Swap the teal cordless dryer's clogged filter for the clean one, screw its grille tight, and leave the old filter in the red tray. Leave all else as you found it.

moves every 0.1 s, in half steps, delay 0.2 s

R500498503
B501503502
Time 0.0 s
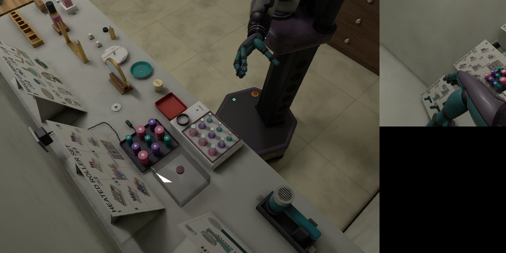C558 R553668408534511407407490465096t515488623i521606624m504606625r487607622l472604602e575582475

B504512508
B508526516
B512539523
B515549529
B517557534
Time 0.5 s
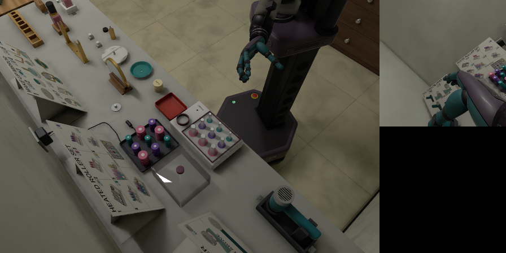C558 R556667401537511408408490462096t515488623i521606624m504606625r487607622l472604602e576582470

B518562538
R503500500 B518564540
B518563539
B517559536
B515553532
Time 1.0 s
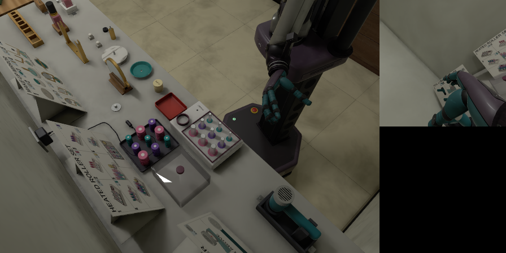C558 R572668363548511413414490451096t515488623i521606624m504606625r487607622l472604602e582582437

B512544527
B510533520
B506520513
hold
hold
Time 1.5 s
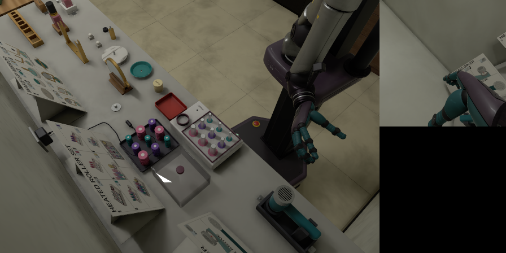C558 R588668337557511418419490442096t515488623i521606624m504606625r487607622l472604602e592582409

hold
hold
hold
hold
hold
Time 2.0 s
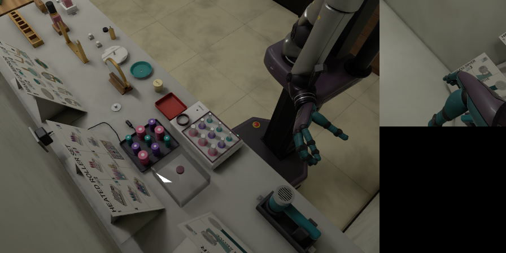C558 R589668336557511419419490442096t515488623i521606624m504606625r487607622l472604602e593582407

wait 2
Rr500497501
Ri501500500m501500500r500476499l501488505
Ri502500500m502500500r501442481l504457504
Rr502439455l507437481
Ri502500500r503460449l506449456
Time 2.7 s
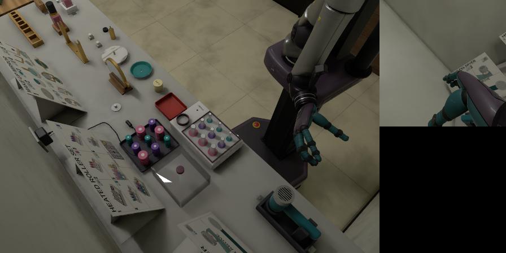C558 R589668336557511419419490442096t515488623i522605624m504606625r487592622l472598606e593582406

Rl503476456
Rr501499487l500498475
Rr500500496l500500494
R498500501503500497500t500508501i500489501m500492500r500501496l500501497
R494506500512502492500t500512501i500485501m500488500
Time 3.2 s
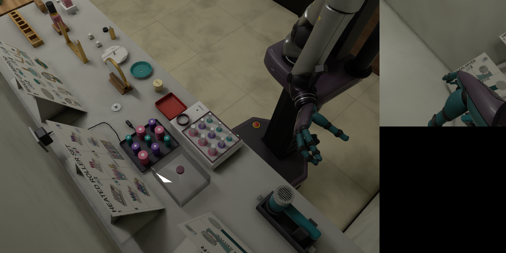C558 R589668336557511419419490442096t515488623i524605624m506606625r490539569l478538562e593582406

R488512495522506486500t500514501m500488500
R481522490537510479500t500505500i500496500m500495500
R475528487547514472500t500504500i500499500m500495500
R471534485556520470500t500505500i500497500m500497500l501500499
R470536484559524470500t500502500i500499500m500499500
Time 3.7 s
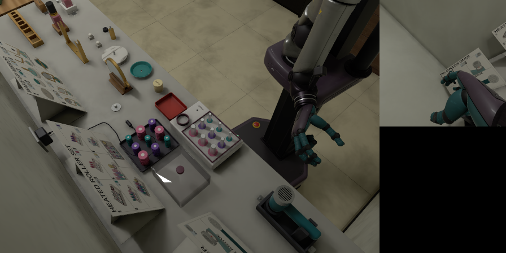C558 R587670335556517419417505444077t515501624i524591625m506594625r490540566l478539560e594580412

R469538482563526472500m500499500
R470538484563528475500i500502500
R470538484564530479500i500501500
R471538485564532482500
R473538484563534485500
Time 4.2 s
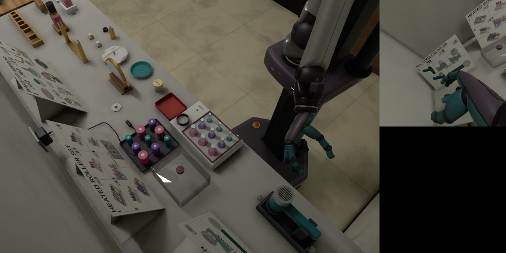C558 R580679331548540422415542469072t515503624i524590626m506591625r490540566l479539559e595576427

R476538484563536487500
R477538486563538493500e522514433
R480538486563538496500e521520421
R481538487564540500500e519528406
R484538488561542503500
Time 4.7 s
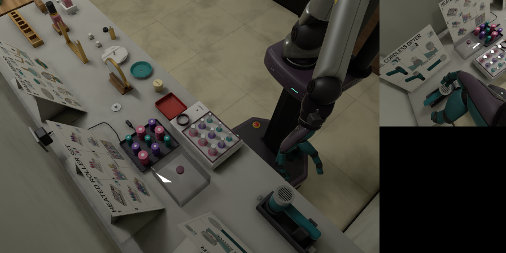C558 R575688327536568436418555513073t515503624i524591626m506591625r490540566l479539559e598577421

R490536488562542507500
R490538488562544510500
R492538488561544513500
R495538488558544515500
R498536491554540517500
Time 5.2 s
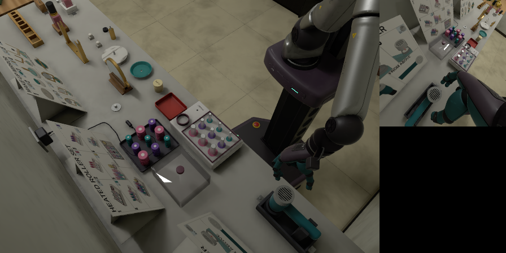C558 R571697325517591463427537558073t515503624i524591626m506591625r490540566l479539559e602585401

R500532494548536516500
R500526497537530513500
R502518499526522509500
R501510502515512505500
hold
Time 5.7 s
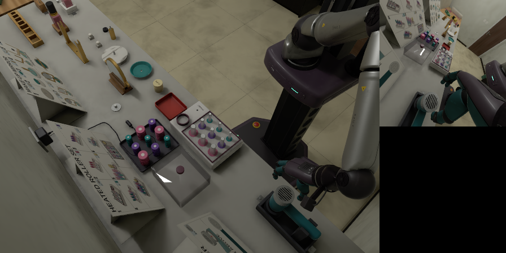C558 R570704324501600495444505583073t515503624i524591626m506591625r490540566l479539559e606602378

hold
R500498503
hold
R500498503
hold
R501498504
R501496507
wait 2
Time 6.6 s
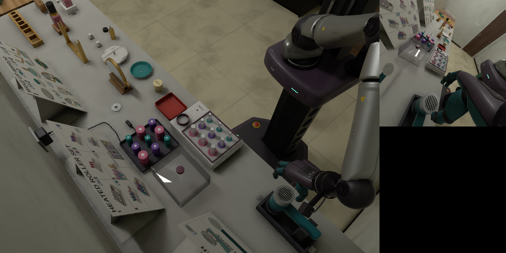C558 R570705324500600500447500585073t515503624i524591626m506591625r490540566l479539559e607606374

hold
R504516499
R509536495
R512558495
R510568496
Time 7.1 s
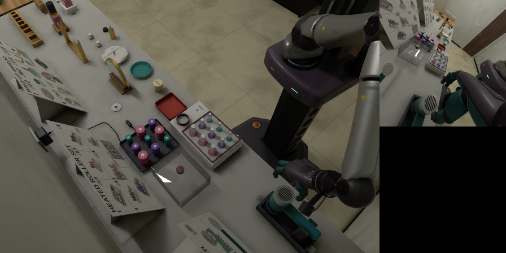C558 R570705325500600500447500585073t515503624i524591626m506591625r490540566l479539559e607606374

R506566500500502500500
R503558500
R500544503
R500534503
R501520504
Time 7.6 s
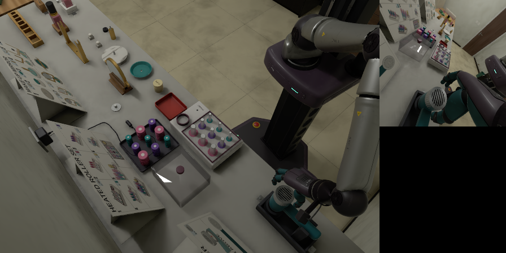C558 R571718323500600500448499585073t515503624i524591626m506591625r490540566l479539559e607613369

R500510503
hold
Rt500506500i500495500m500494500
Rt500512500i500489500m500488500
Rt500512500i500489500m500488500
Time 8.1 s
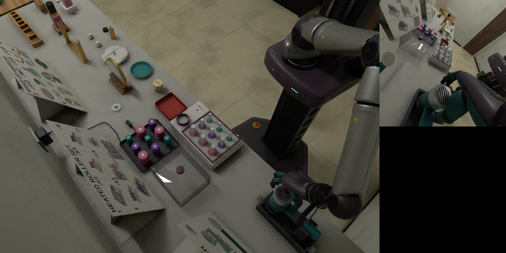C558 R571723323500600500448500585073t515503624i524591626m506591625r490540566l479539559e607616367

Rt500511500i500489500m501489500
Ri499498500m500497499
Rt502526496i499490499m500489497r500501498l500500498
Rt504543487i498481496m499481493r500500497
Rt504546484i498478495m500478493l501500497
Rt504548482i497474494m500474492r500500497
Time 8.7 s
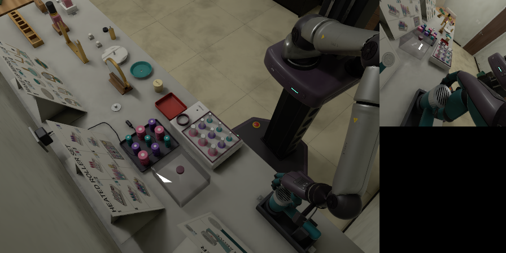C558 R571723323500600500448500585053t515513625i524580626m506581625r490540565l479539559e607616367

Rr500500497l501501498
Rl500500498
Rt504545484i498475495r500500497l500500498
Rt503541486i498477495m500477493l500500498
Rt503537489i498480496m500479494r500501497l500501498
Rt502534491i497482497m500482495l500501498
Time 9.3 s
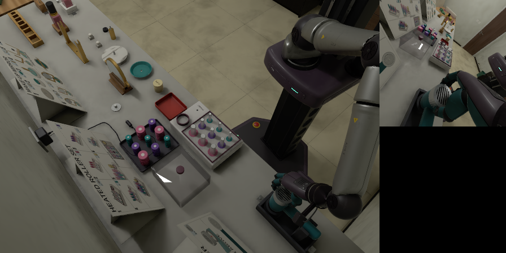C558 R571723323500600500448500585050t515515625i525580625m506580625r490540560l479539554e607616367

R501498504500492500500t502530493i498485498m500483496l500501498
R501498504500478500500t502529493m500484496r499501498
R503498503500462500500i498485498l500501499
R501498502500446500500t501532492i498483497m500483496r499501499
R501498502500428500500t499539488i498479496m500480494r500502499
R501498502500410500500t497544485i498476495m501478493
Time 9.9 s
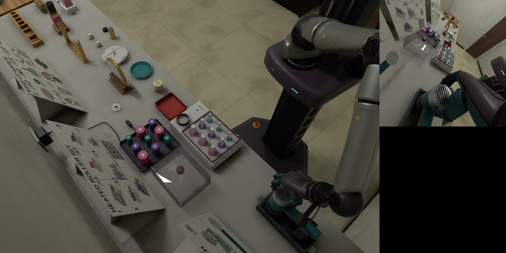C558 R571723323500600500440500580051t519514624i524580625m505580625r490541556l478541551e608614368

R501498502500392500500t497546484i498475495m501477493
R503498503500374500500t497546484e519442555
R501498502498362501500t498545484i498476495
R500498503498358501500t501543486i498478495m500478493
R501498504498368501500t502539488i498481496m500480494
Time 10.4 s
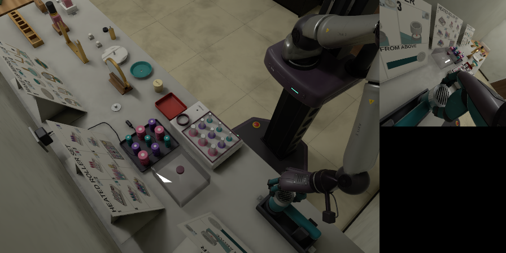C558 R571723323500600500404500529050t516514624i524579626m505580625r490543556l478542551e613606376

R502498506500390500500t503535491i497484497m500482495
R502498506500410500500t503532493i497486498m501484496
R502500506500422500500t503530493i498487498
R501502507500422500500t503529494m501485496e618558493
R502500506500414500500
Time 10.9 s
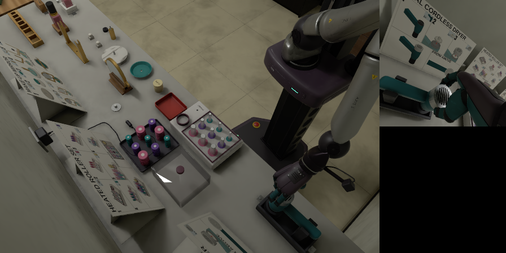C558 R571723323500600500417500444051t513514624i524579625m506580625r490543556l478542551e617598385

R503498503500404500500t504537490i497482497m500481495e576574468
R501498502498390501500t505543486i497478495m499477493
R500498500497376500500t505546484i497476495m499475493
R497498500499364498500e422534435
R497498500499358498500i497477495m500476493
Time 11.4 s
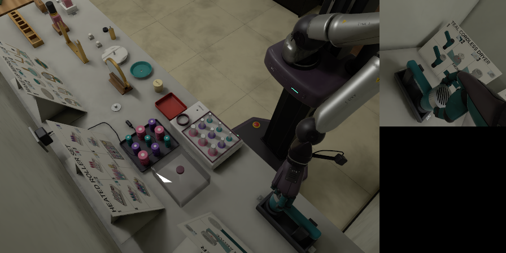C558 R572723324500600501466501406051t514514624i524579625m506580625r490543556l478542551e633610381

R497498503499356498500t505544485i497478495m501478493e407542435
R497498503499356498500t505541487i497480496m501479494
R497498503500356497500t504538490i498482497m501481495
R498498501500356497500t504535491i498483497m500482495
R498498501500356497500t503533492i498485498m500484496e449560460
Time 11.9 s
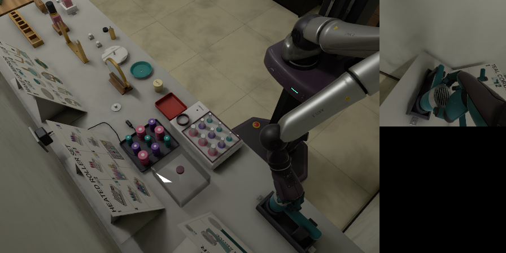C558 R572723323499600500560501420050t514514624i524579625m506580625r490543556l478542551e617617369

R498498501500356497500t503531493
R500498503502356499500
R500498503500356500500t502533492i498484497
R500498503500368500500t502537490i498482497m500482495
R500498503502386499500t502536491
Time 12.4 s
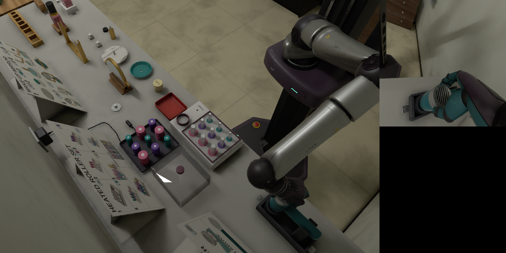C558 R572723323500600500599500511051t516514624i524579626m506580625r490543556l478542551e607628361

R500498503502418499500t501517498i499492499m500492498
R498498501500450500500t500499500i500501500m500501500
R500498503500476500500t500497500i500503500m500503500
Rt500496500i500505500m500505500
Rt500490499i500510500m501510500r500499502l500499502
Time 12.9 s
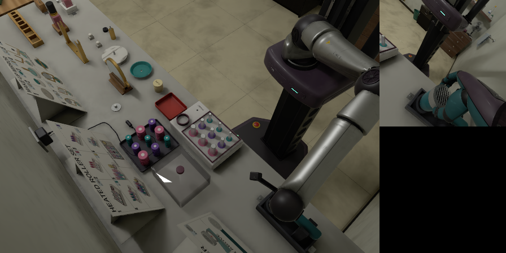C558 R571723323500600500565500576052t516512625i524580625m505580625r490543556l478542551e610634359

Rt500492500i500507500m501508500r500498506l500499503
Rt500496500i499503500m501503500r500499504l501497504
Rt499501500r500497504l501499505
R501498502500508500500r500498504l500500503
R501498502500532500500l500500503
